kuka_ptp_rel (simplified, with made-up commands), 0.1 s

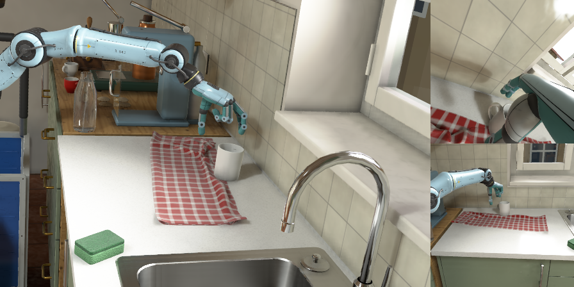R joints -66 32 4 55 3 41 -5, 595 850 131, 7 17 -98, 35 92 18, 102, tips 18 -4 148, 28 116 149, 8 116 149, -12 48 78, -25 46 71. Camera 2249 284 711, -89 30 -34, 28 95 11

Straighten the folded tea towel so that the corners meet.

PTP_REL {A1 -0.94, A2 -0.22, A3 0.39, A4 0.53, A5 2.45, A6 0.49, A7 -2.85}
GRIP(102.7)
